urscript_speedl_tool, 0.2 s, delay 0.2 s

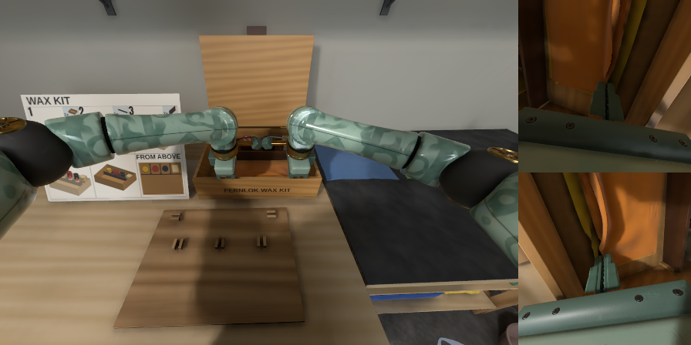R 103 394 421, 0 97 24, -1 -24 97, 2. L -88 395 420, -1 97 24, 1 24 -97, 2. Base. Head 0 42. Camera 437, 0 67 74, 100 0 0

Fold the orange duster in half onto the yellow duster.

speedl(in_tool([0.000, 0.000, 0.000, 0.00, 0.00, 0.00]), a=5) # right
rq_move(255) # right
speedl(in_tool([0.000, 0.000, 0.000, 0.00, 0.00, 0.00]), a=5) # left
rq_move(255) # left
set_base([0.000, 0.000, 0.00])
set_head([0.00, 0.00])
